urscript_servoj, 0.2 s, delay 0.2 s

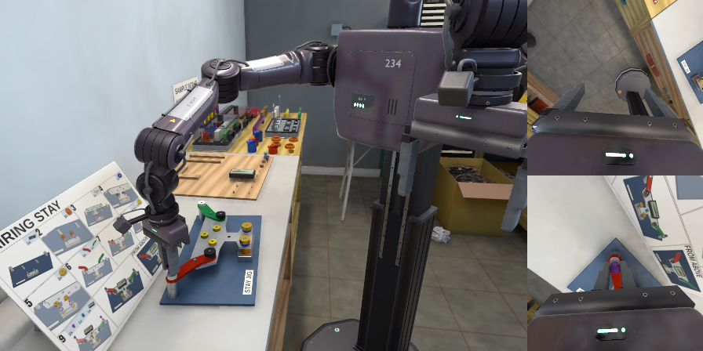R joints 87 19 -112 52 -70 11 119, 611 -193 953, 0 0 -100, 11 -99 0, 18. L joints -25 137 34 105 -77 40 134, 459 304 1248, 0 0 -100, 0 -100 0, 110. Torso joints 852. Base. Camera 880 429 1441, -62 -69 -39, -74 67 -2
servoj([1.5153, 0.3307, -1.9528, 0.9054, -1.2187, 0.1982, 2.0832]) # right
rq_move(213) # right
servoj([-0.4396, 2.3951, 0.5974, 1.8239, -1.3416, 0.6958, 2.3360]) # left
rq_move(0) # left
set_torso([0.852])
set_base([0.000, 0.000, 0.0000])

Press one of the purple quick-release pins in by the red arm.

servoj([1.4745, 0.3015, -1.9647, 0.8451, -1.1882, 0.2053, 2.0618]) # right
rq_move(255) # right
servoj([-0.4506, 2.4059, 0.5981, 1.8087, -1.3384, 0.7005, 2.3319]) # left
set_base([0.000, 0.000, 0.0004])
